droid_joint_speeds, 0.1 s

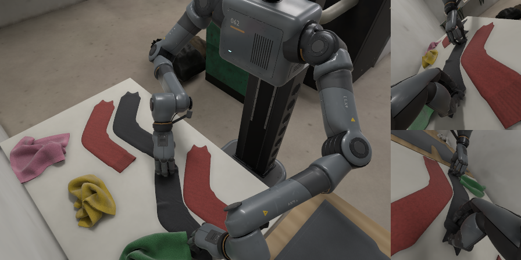R joints 26 35 -51 115 30 -64 21, 501 -7 141, 0 0 -100, 71 71 0, 29, tips 17 27 123, 26 71 124, 6 73 124, -15 71 121. L joints 38 52 -33 75 96 -74 -68, 604 281 139, 0 0 -100, -17 99 0, 0, tips 19 -47 116, 25 -61 122, 6 -66 122, -15 -70 121. Torso joints 638. Base. Camera 840 459 953, -47 -48 -74, -71 71 0

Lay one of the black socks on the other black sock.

[0.00, 0.00, 0.00, -0.01, 0.00, 0.00, 0.00, 1.00, 0.007, 0.050, -0.026, -0.006, -0.036, -0.014, 0.000, -0.028, -0.003, 0.002, -0.027, 0.000, 0.01, -0.01, 0.00, -0.02, 0.00, 0.00, -0.01, 1.00, -0.010, 0.057, 0.032, 0.001, -0.023, 0.011, 0.000, 0.000, 0.000, 0.006, 0.024, 0.000, 0.000, 0.000, 0.000, 0.00]
